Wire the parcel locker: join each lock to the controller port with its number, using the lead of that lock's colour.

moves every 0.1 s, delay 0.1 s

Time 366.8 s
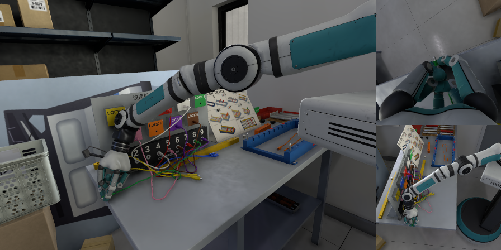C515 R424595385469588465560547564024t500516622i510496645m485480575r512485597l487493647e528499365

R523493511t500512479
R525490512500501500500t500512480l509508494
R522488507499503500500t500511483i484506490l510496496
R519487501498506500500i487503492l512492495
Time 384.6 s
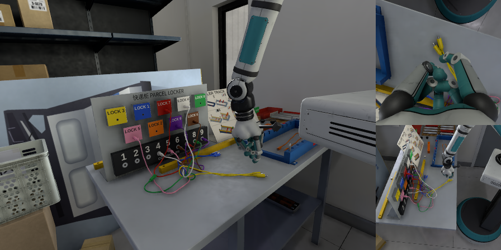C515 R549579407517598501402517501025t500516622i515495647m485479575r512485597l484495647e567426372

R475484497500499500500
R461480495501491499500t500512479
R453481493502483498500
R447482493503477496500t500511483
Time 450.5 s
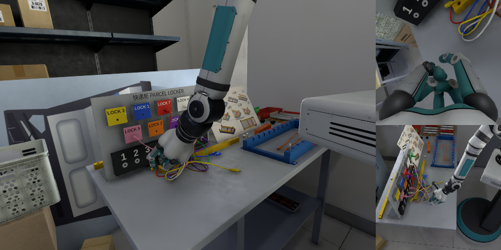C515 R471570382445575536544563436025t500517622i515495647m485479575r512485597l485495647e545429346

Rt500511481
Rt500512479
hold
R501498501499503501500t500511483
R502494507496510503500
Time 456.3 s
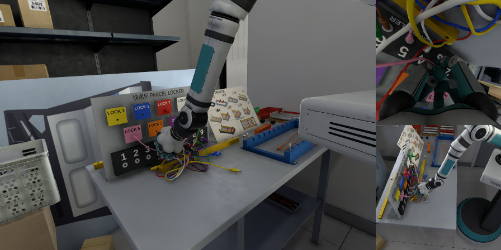C515 R464575423446564554417470452025t500516622i505499643m485479575r512485597l494499643e540445364

hold
Rt500511483
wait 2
R501499498t500511482
R502498496t500511481
R503498495t500512479
R503498495
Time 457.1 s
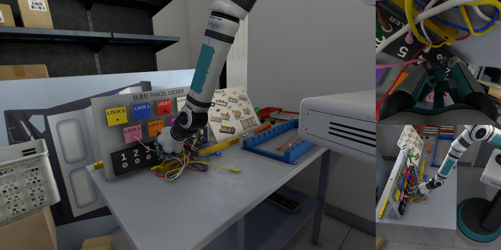C515 R464575423446564554417470452025t500516622i505500643m485479575r512485597l494499643e540445364

R503499494t500511483
R503498493
R503498494
R503498494t500511482
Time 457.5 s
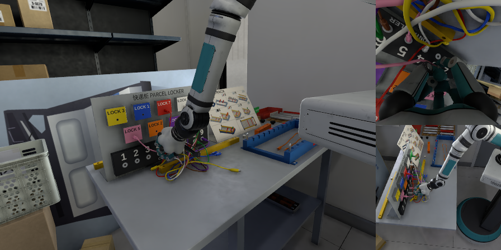C515 R465575420446564554417470452025t500517622i505500643m485479575r512485597l494500643e540444363

R503498494t500511480
R503498494
R503499494500500499500
R503499494t500511482
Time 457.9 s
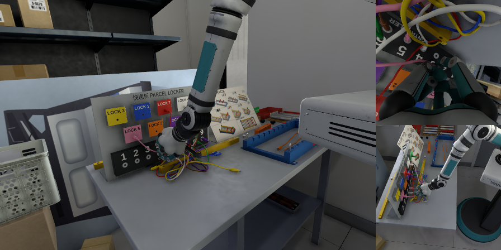C515 R466575418446564554417470452025t500517621i505500643m485479575r512485597l494500643e540443361

R503498494499500500500t500511483
R503498494
R503499494
R502499494t500511480
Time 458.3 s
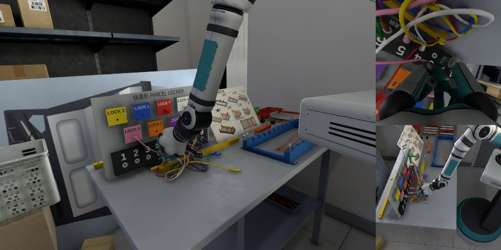C515 R467574416446565553417470453025t500516622i505500643m485479575r512485597l494500643e541442361

R502499494
R502499494t500512480
R502499494t500511482
R502499494t500511483
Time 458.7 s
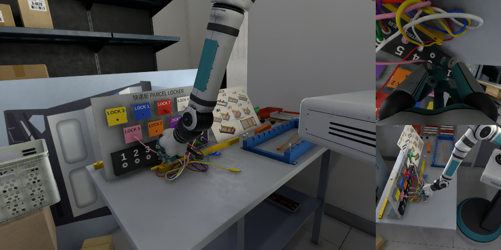C515 R468575413446565553417470452025t500517620i505500643m485479575r512485597l494500643e540441360

R503499494
R503499494
R502500493t500511481
R501500493t500512479
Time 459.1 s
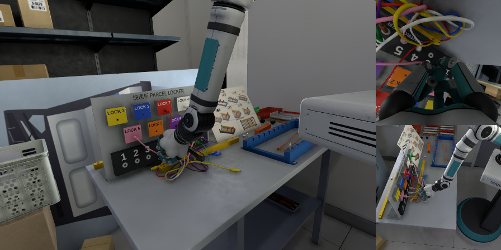C515 R468575411446565553417470453025t500516622i505500643m485479575r512485597l494500643e540441358

R501500494
R501499494t500511483
R501500494
R502500494
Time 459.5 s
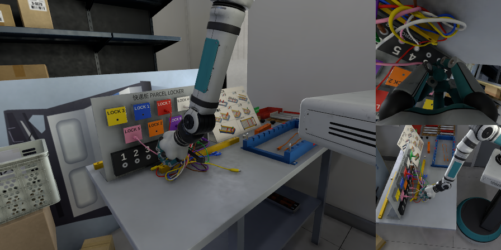C515 R468575408446565553417470452025t500517621i505500643m485479575r512485597l494500643e540441357

R502500494
R501500493500501501500t500511481
R501500493t500512479
R501500494
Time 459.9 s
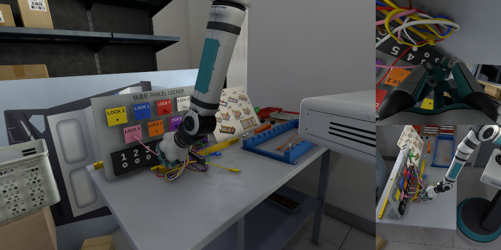C515 R469576406446565554417470453025t500516622i505500643m485479575r512485597l494500643e539441356

R501500494t500511483
R501501494
R501501494
R500500494t500511482
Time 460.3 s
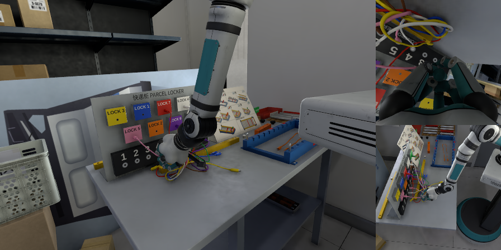C515 R469576403446565554417470453025t500517622i505500643m485479575r512485597l494500643e538441354

R500500494t500511481
R501501494t500512479
R501502494l509501495
R501502494t500511483
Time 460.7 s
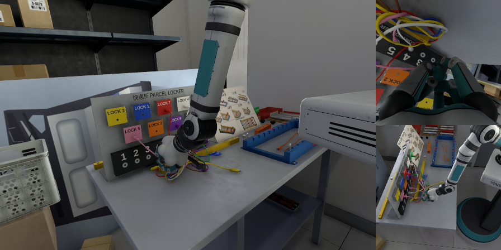C515 R468577401446565554417470453025t500517621i505500643m485479575r512485597l493500643e537442353

R501501494
R501501493
R501501493t500511482
R501501494t500511481
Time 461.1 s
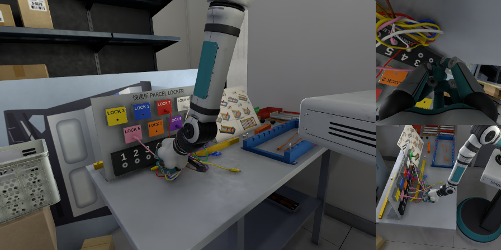C515 R468578399446565554417470453025t500516622i505500643m485479575r512485597l493500643e536442352

R501502494t500512479
R501502494501500501500
R501502494t500511483
R501502493
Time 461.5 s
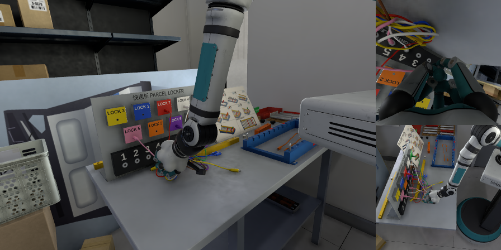C515 R468579397446564554417469453025t500517621i505500643m485479575r512485597l493501644e535443351

R501502493
R502502493t500511482
R502502493t500511481
R502503493t500512479
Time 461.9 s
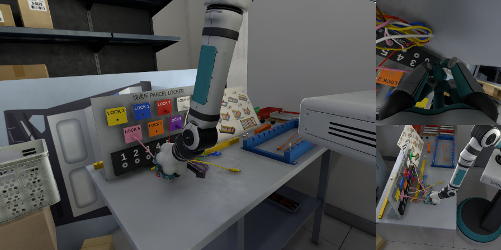C515 R467580395445564554417469453025t500516623i504500642m485479575r512485597l492501644e534444350

R502503494
R502503493t500511483
R502498500
R503497502
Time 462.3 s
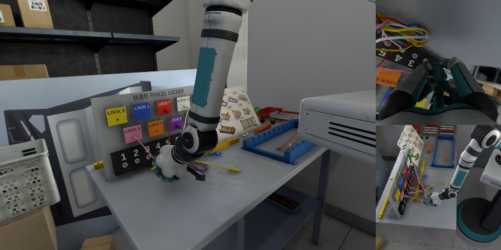C515 R467581393446564554417469453025t500517621i503500642m485479575r512485597l490501644e533445348

Rt500511482
Rt500511481
Rt500512480
Rt500512480
R500499498t500511483
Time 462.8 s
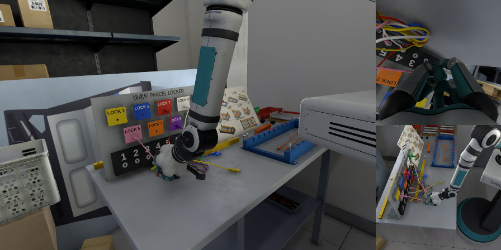C515 R467581394446564554417469453025t500517621i503500642m485479575r512485597l491501644e534444349

R494499496
R487499494501499501500
R484499494501498501500t500511482
R483499494501498501500t500511481
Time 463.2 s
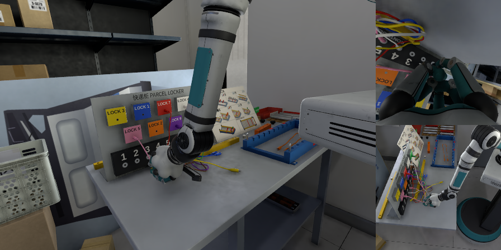C515 R463581392445564554418469452025t500516622i503500642m485479575r512485597l492501644e533445348

R483498494500498502500t500512479
R484499494500498502500
R483500494t500511483
R483501495501499501500
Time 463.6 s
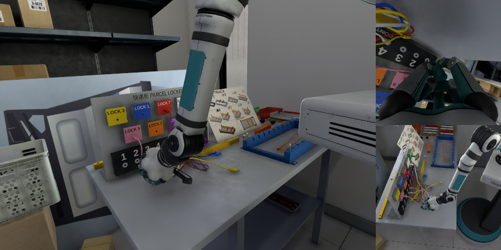C515 R456581389442562552420468450025t500517621i503499642m485479575r512485597l492500644e531448346

R484502497501499501500
R487505500t500511482
R494507505500501500500t500511481
R503509509500502499500t500512480
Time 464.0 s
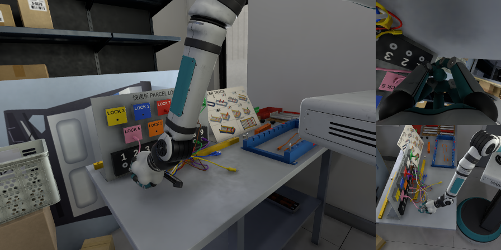C515 R449583389441562553420467449025t500516623i503499642m485479575r512485597l492500644e529452345

R509508511499502499500t500512480
R512506511499502498500t500511483
R514505510500502498500
R512503507500502499500
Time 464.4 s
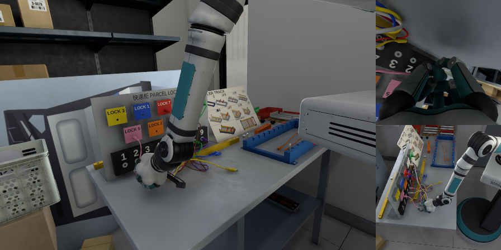C515 R452587394444564554418469452025t500517622i503499642m485479575r512485597l492500644e528454348

R507501503t500511482
Rt500511481
Rt500512479
hold
R502499499t500511483
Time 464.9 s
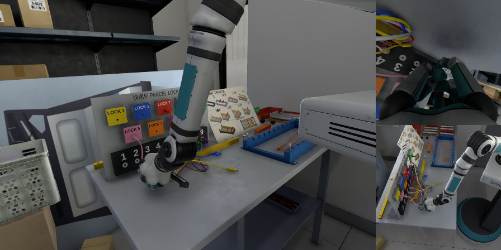C515 R454588395446564554417469453025t500517621i503499642m485479575r512485597l492500644e528454349

R505499498
R507499498
R508499498t500511482
R507499498t500511481
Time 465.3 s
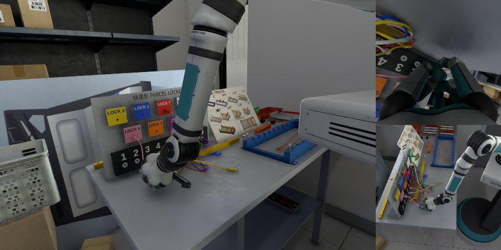C515 R456588395446564554417469453025t500516622i503499642m485479575r512485597l492500644e529454349

Rt500512479
hold
Rt500511483
hold
Ri510496504l493495501
Rt500511482i508497501
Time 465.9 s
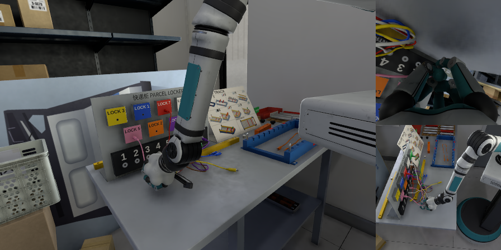C515 R457588395446564554417469453025t500517622i504499642m485479575r512485597l492500644e529454349

Rt500511481i508497501l493495501
Rt500512479i508497500l492497500
Ri508497500l492497500
Rt500511483i509497500l492497500
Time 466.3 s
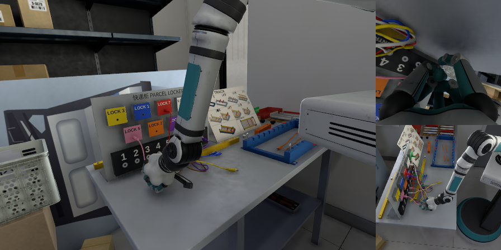C515 R457588395446564554417469453025t500517621i514496643m485479575r512485597l484495644e529454349

Ri510497501l490497501
Ri512496502l489497501
Rt500511482i513496503l488496502
Rt500511480i513496502l488496501
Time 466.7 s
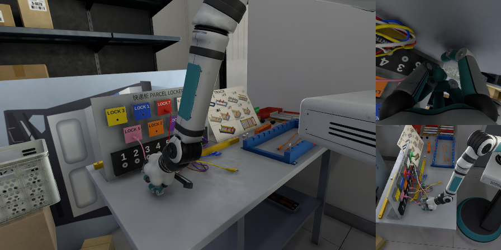C515 R457588395446564554417469453025t500516622i524492644m485479575r512485597l474491645e529454349

Ri513496501l487496501
Ri514496502l487496501
Rt500511482i515495502l490497500
Ri517494503
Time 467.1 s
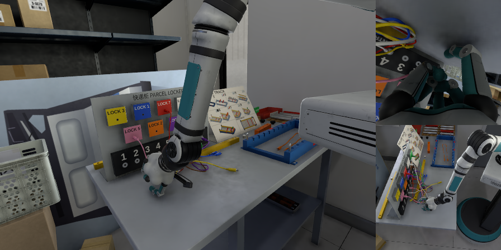C515 R457588395445564554417469453025t500516621i532490645m485479575r512485597l460487647e529453349

Ri519494503
Rt500512480i511497503l495499500
Rt500512478i492503501l481494500
Ri492503501l481494500
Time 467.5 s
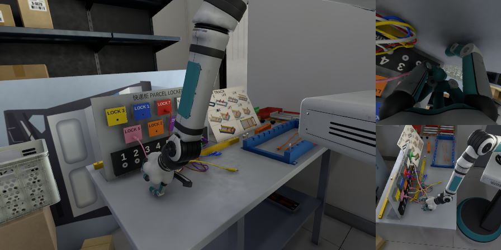C515 R457587395445564554417469453024t500516623i535489646m485479574r512485597l453485646e529453349

Rl483494500
Ri496501501l488496500
Ri497501500l491497500
R502498499500500500500l492498500
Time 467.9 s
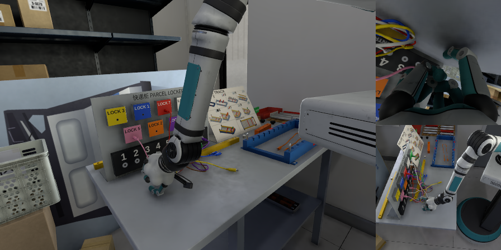C515 R457588395446564554417469453024t500516622i527492647m485479574r512485596l433478647e529454349

Rl493498500
Rl493498499
hold
hold
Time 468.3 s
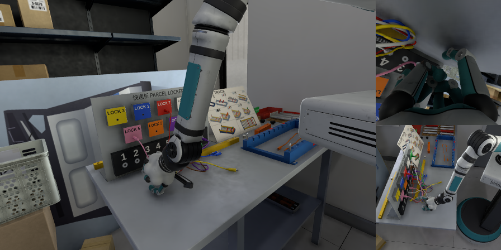C515 R458588395446564554417470453024t500516621i525492647m485479574r512485596l423475647e529453349

R502490498l498499500
R504482495
R505478494
R505479495
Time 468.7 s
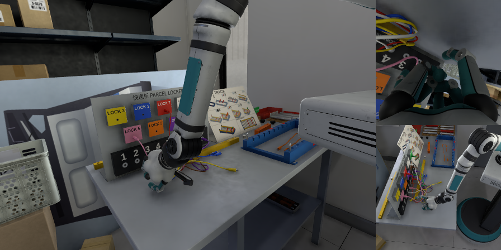C515 R458584394446564554417469453024t500515623i525492647m485479574r512485596l420474646e530450348

R505479495
R505479494
R505479494
R504480495
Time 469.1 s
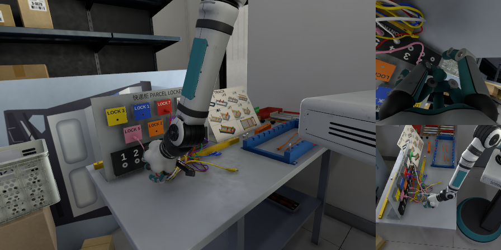C515 R460575391446564554417469453024t500515623i525492647m485479574r512485596l420474646e534442346

R502487497
hold
hold
hold
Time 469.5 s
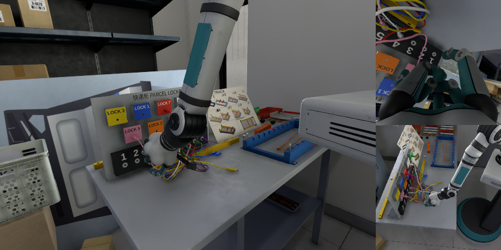C515 R461570390446564554417470453024t500515622i525492647m485479574r512485596l420474646e537437344

hold
Ri495501500l512504502
Rl520507504
Ri495501499l520506503
Rl520506501
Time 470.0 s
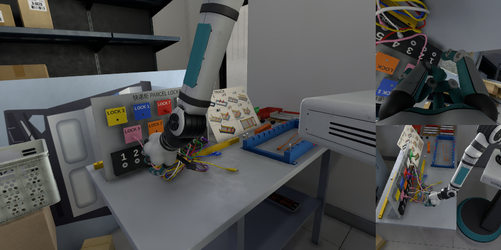C515 R461570390446564554417470453024t500515622i521493647m485479574r512485596l433478649e537438344

Rl518506500
Rl516505500
Rl514505500
Rl513504500
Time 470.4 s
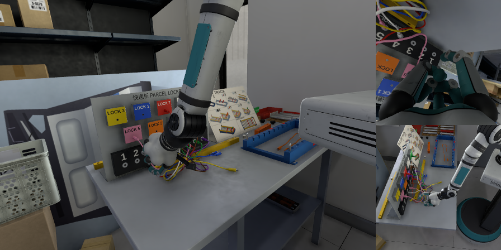C515 R461570390446564554417470453024t500516622i520493646m485479574r512485596l454485650e537438344

Rl513504499
Rl513504499
Rl513504498
Rl513504498
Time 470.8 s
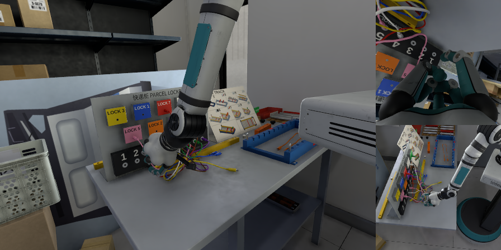C515 R461570390446564554417470453024t500516621i520493646m485479574r512485596l469490649e537438344

R502497500499500500500l510504498
R503489504493502502500
R503480509486504504500t500512482
R504476513480506505500
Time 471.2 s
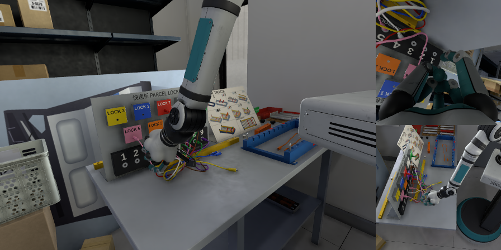C515 R461567391446567550417465457025t500516620i520493646m485479574r512485597l480494647e539436345

R505476515477507503500
R505478517476508500500
R505481517477508499500
R502487511484506499500t500512479
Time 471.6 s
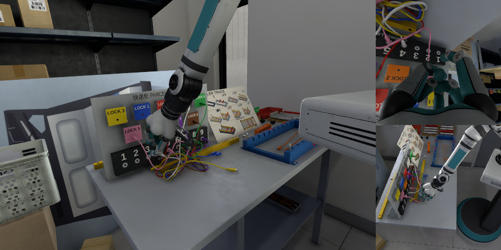C515 R462558398449580531414453482025t500516622i520493646m485480574r512485597l481494647e549427351

R502493506491503498500
R504497505495503497500t500511483m502502516
R504496507496504496500
R504496506495504497500
